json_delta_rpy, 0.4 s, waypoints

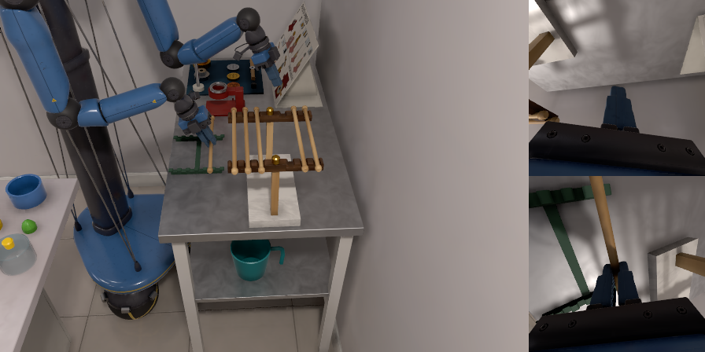R 412 57 77, 39 23 -89, 77 45 45, 11. L 541 290 216, 45 5 -89, -10 100 0, 0. Base. Camera 1102 -927 989, -33 67 -67, 89 45 1

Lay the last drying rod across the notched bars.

{"right": {"position": {"x": 40.7, "y": -66.6, "z": 116.9}, "rotation": {"roll": 0.2, "pitch": 0.0, "yaw": 0.1}, "grip": 0.00}, "left": {"position": {"x": 0.2, "y": -0.1, "z": -0.1}}, "base": {"forward": -0.1, "left": 0.0, "turn_left": 0.0}}
